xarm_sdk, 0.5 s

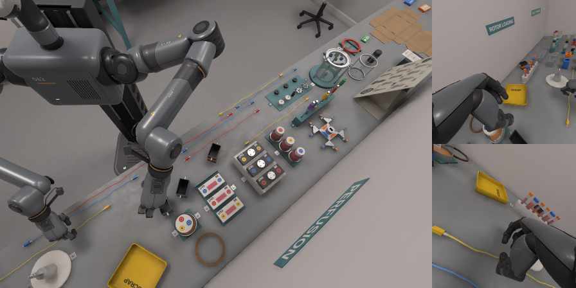R 578 -83 833, 0 -1 -100, 89 45 0, 9, tips 17 28 107, 26 64 109, 6 44 75, -13 40 67. L 520 284 1119, 0 -37 -93, -100 -1 0, 32, tips 17 -22 123, 26 -71 125, 6 -71 124, -13 -40 67. Base. Camera 624 460 1780, -39 7 -92, 5 100 6
right.set_servo_cartesian([578.2, -82.8, 833.5, -180.0, 0.7, 116.6])
right.set_gripper_position(80)
right.move_thumb(17.4, 28.5, 107.2)
right.move_index(25.5, 64.1, 109.2)
right.move_middle(5.6, 43.9, 75.2)
right.move_ring(-13.1, 40.1, 67.0)
left.set_servo_cartesian([519.8, 283.8, 1119.1, 179.9, -21.7, -89.7])
left.set_gripper_position(285)
left.move_thumb(16.7, -22.4, 123.4)
left.move_index(25.7, -71.3, 124.6)
left.move_middle(5.6, -70.8, 124.3)
left.move_ring(-13.1, -40.0, 66.8)
base.move(0.0, 0.0, 0.0)

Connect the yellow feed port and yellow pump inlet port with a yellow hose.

right.set_servo_cartesian([578.4, -83.2, 822.0, -180.1, 0.7, 116.6])
right.set_gripper_position(81)
right.move_thumb(17.4, 28.3, 107.2)
right.move_index(25.3, 64.1, 108.8)
right.move_middle(5.6, 43.9, 75.5)
right.move_ring(-13.1, 40.1, 67.5)
left.set_servo_cartesian([519.7, 283.7, 1119.3, 179.9, -21.7, -89.7])
left.set_gripper_position(286)
left.move_thumb(16.7, -22.3, 124.0)
left.move_index(25.3, -71.5, 124.6)
left.move_middle(5.6, -71.0, 124.4)
left.move_ring(-13.1, -40.0, 67.0)
base.move(0.1, 0.0, 0.0)
